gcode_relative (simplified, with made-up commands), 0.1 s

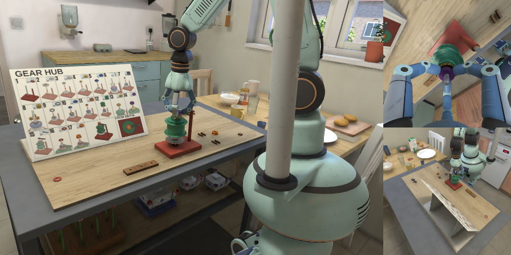R 323 123 155, 1 1 -100, -99 -12 -1, 27, tips 0 -22 133, 18 10 133, -19 11 133. Base. Camera -295 715 466, 62 -68 -39, -71 -70 8

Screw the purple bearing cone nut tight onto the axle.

G91 G1 X0.0 Y0.0 Z0.0 A0.0 B0.0 C0.0 S10.6
M100 (thumb) 0.0 2.8 -2.1
M100 (index) -4.1 -2.2 -3.5
M100 (middle) 3.9 -2.5 -2.8
